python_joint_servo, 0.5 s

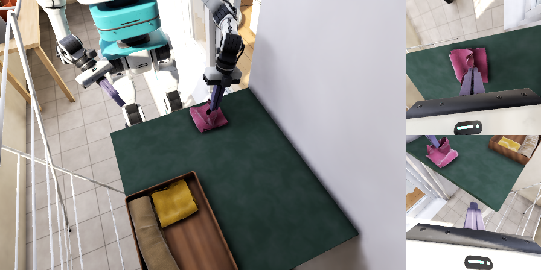R joints -6 11 -7 137 23 -91 -8, 413 -142 71, 54 35 -77, 49 -87 -5, 0. L joints 48 27 -35 78 57 -95 -155, 565 190 51, 10 -28 -96, 5 96 -27, 4. Torso joints 377. Base. Camera 1157 -74 784, -54 19 -82, 38 92 -3
right.servo_j([-0.104, 0.187, -0.124, 2.393, 0.403, -1.581, -0.148])
right.gripper.move(0.000)
left.servo_j([0.830, 0.468, -0.605, 1.356, 0.988, -1.654, -2.706])
left.gripper.move(0.004)
torso.move(0.377)
base.move(0.000, 0.000, 0.000)

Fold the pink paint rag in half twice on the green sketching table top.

left.servo_j([0.820, 0.477, -0.604, 1.350, 0.989, -1.643, -2.719])
left.gripper.move(0.006)
